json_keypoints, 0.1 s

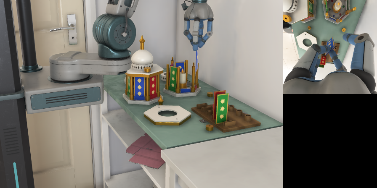R 568 -5 1009, 0 0 -100, 80 -61 0, 0, tips 0 -9 158, 64 0 158, 0 9 157, -64 0 157. Base. Camera -173 -1286 1304, 34 88 -33, 93 -37 -1
{"arm": {"points": [568.4, -4.6, 1129.2, 560.2, 0.9, 1009.2, 576.2, -11.2, 1009.3], "thumb": [0.0, -9.4, 157.8], "index": [64.2, 0.0, 157.6], "middle": [0.0, 8.7, 157.4], "ring": [-63.8, 0.0, 157.5]}, "base": [0.0, 0.0, 0.000]}

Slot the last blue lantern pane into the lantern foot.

{"arm": {"points": [568.3, 8.8, 1137.1, 561.0, 15.8, 1017.1, 575.1, 0.9, 1017.1], "thumb": [0.0, -5.3, 155.7], "index": [64.5, 0.0, 157.6], "middle": [0.0, 3.0, 154.4], "ring": [-63.3, 0.0, 157.5]}, "base": [0.1, 0.0, 0.000]}
